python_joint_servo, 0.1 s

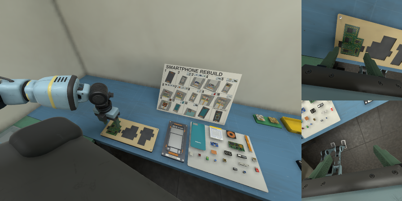R joints 21 117 14 124 120 -86 36, 335 -384 1141, 0 0 -100, 0 -100 0, 110. L joints 112 81 -112 124 79 -73 55, 357 390 887, 0 0 -100, 18 -98 0, 66. Torso joints 458. Base. Head 29 43. Camera 154 40 1380, 64 35 -68, 48 -88 0
right.servo_j([0.370, 2.044, 0.240, 2.171, 2.099, -1.504, 0.635])
right.gripper.move(0.110)
left.servo_j([1.955, 1.407, -1.950, 2.163, 1.375, -1.279, 0.966])
left.gripper.move(0.066)
torso.move(0.458)
base.move(0.000, 0.000, 0.000)
head.move(0.499, 0.751)

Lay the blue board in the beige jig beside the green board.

right.servo_j([0.369, 2.042, 0.237, 2.167, 2.097, -1.505, 0.630])
left.servo_j([1.956, 1.402, -1.949, 2.163, 1.375, -1.281, 0.970])
base.move(0.003, -0.005, -0.011)
